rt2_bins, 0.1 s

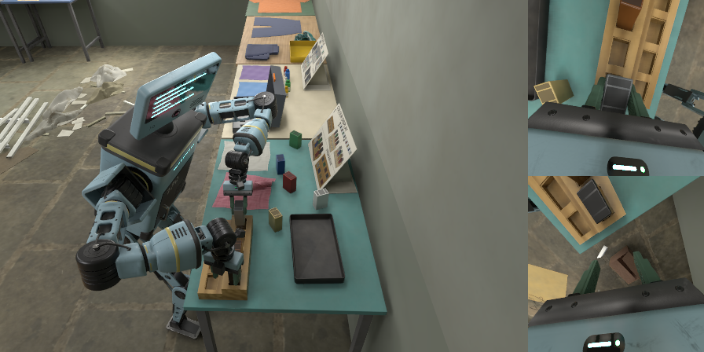R 435 -345 1007, -2 1 -100, 100 -8 -2, 60. L 357 -11 954, 11 -37 -92, -97 -25 -1, 37. Base. Camera 753 -940 1975, -23 73 -64, 96 28 -2

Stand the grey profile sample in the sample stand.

0 128 128 128 128 128 128 116 128 128 128 128 128 128 192 129 128 128
